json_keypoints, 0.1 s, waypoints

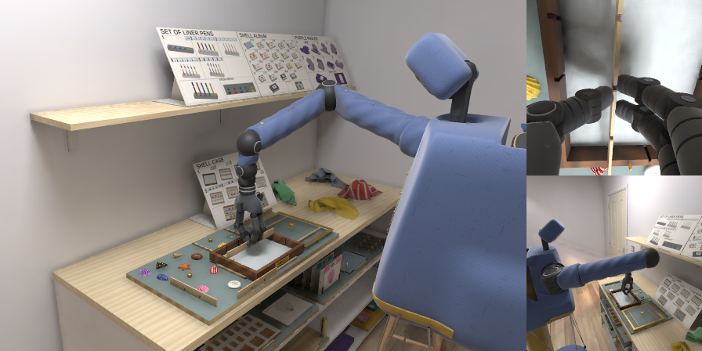R 687 -68 82, -8 1 -100, -99 11 8, 0, tips 0 -11 176, 15 10 178, -15 10 178. Base. Camera -80 1105 772, 50 -81 -30, -85 -53 3
{"arm": {"points": [696.6, -69.1, 201.2, 696.9, -69.6, 80.8, 677.1, -67.3, 82.4], "thumb": [0.0, -11.2, 176.2], "index": [15.2, 10.0, 177.9], "middle": [-15.2, 10.1, 178.0]}, "base": [0.0, 0.0, 0.000]}

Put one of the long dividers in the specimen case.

{"arm": {"points": [695.8, -68.3, 196.9, 696.2, -69.0, 76.5, 676.4, -66.9, 78.1], "thumb": [0.0, -0.3, 170.5], "index": [15.2, 0.2, 174.0], "middle": [-15.2, 0.2, 174.0]}, "base": [-0.1, 0.1, 0.000]}
